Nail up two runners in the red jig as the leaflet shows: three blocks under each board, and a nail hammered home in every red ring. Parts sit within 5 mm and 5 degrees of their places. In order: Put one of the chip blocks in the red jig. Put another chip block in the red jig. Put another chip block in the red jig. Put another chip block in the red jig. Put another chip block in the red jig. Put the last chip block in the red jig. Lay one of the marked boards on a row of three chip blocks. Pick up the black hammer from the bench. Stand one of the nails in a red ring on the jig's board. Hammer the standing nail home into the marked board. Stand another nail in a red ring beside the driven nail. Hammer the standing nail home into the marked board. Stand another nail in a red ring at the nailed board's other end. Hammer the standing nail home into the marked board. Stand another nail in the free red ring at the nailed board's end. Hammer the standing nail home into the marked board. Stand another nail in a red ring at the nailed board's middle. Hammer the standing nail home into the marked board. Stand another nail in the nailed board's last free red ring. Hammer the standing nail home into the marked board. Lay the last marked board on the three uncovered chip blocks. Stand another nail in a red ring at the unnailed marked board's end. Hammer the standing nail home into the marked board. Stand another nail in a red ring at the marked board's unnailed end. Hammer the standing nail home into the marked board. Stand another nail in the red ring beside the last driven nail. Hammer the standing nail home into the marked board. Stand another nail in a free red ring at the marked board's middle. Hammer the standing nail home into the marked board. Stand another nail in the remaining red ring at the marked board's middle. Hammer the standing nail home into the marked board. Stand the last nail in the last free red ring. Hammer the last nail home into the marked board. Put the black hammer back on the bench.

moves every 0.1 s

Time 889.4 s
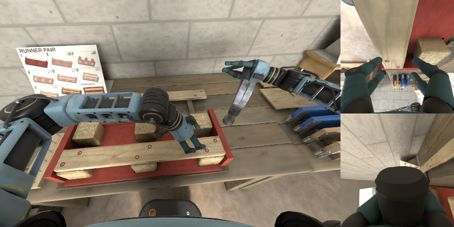C551 R561571372412500547495599491000t519522628i519532641m481515640r481489640e619549272 L522598304557582507489500599060t518538631i519462631m481463631r481538631e415561298 E500550

R495611514530503482500i500457491m500496500e476549533
R497564507517503490500i500451488m500493499e485529519
R499480495494501503500i500448487e505490497
R501421485478499512500i500446485m500498500e518465481
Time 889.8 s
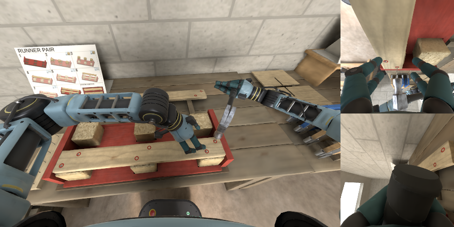C551 R560587374412500548502600504000t519522627i519532641m481509640r481488640e614559277 L522598303557582506489500599060t518538631i519462631m481463631r481538631e414561296 E500550

R502397482472498516500i500444484m500502500e518459476 Le500500500
R502414485475498514500i500443482m500497499e512468482
R499497499497499501500i500461493m500492498e498500504 Le501502500
R495589513524502485500i500459492m500492498e481538528
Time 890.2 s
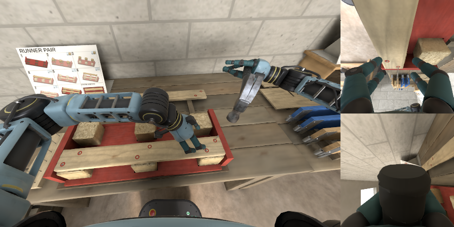C551 R561569372412500547494599488000t519522627i519532641m481512640r481489640e620549271 L522598304557582507489500599060t518538631i519462631m481463631r481538631e415561298 E500550

R494617515531503481500e475550535
R496578509521503487500i500452489m500498500e482536522
R499496497499501500500i500450488e502498498
R501429487481499510500i500448486m500501500e517469483 Le499497500
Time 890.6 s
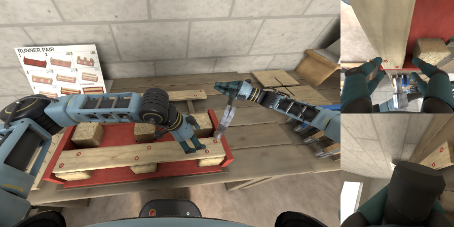C551 R559589374412500548503600505000t519523627i519532641m481509639r481488640e613560277 L522598303557582506489500599060t518538631i519462631m481463631r481538631e414561296 E500550

R502399483473498515500i500446485m500501500e519459475 Le500498500
R502405484473498515500i500444483e514464478
R500478496492499504500i500462493m500492499e502490498
R496573510519501488500i500460492m500491499e484531524
